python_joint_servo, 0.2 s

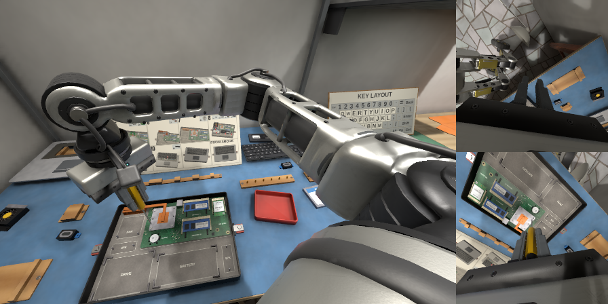R joints 90 22 -81 106 -88 99 -117, 383 -36 131, 0 0 -100, -35 94 0, 16. L joints 133 78 -109 133 -68 101 155, 289 289 196, 0 0 -100, 99 16 0, 16. Torso joints 301. Base. Head -39 39. Camera 107 -54 423, 60 -49 -63, -63 -78 0
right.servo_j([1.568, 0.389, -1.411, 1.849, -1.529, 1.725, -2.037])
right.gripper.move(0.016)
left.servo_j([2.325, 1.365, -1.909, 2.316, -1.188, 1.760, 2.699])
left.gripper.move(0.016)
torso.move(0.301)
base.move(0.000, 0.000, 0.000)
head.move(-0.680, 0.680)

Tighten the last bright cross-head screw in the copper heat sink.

right.servo_j([1.564, 0.380, -1.419, 1.849, -1.536, 1.717, -2.300])
right.gripper.move(0.000)
left.servo_j([2.320, 1.367, -1.913, 2.321, -1.196, 1.755, 2.699])
torso.move(0.304)
head.move(-0.677, 0.680)
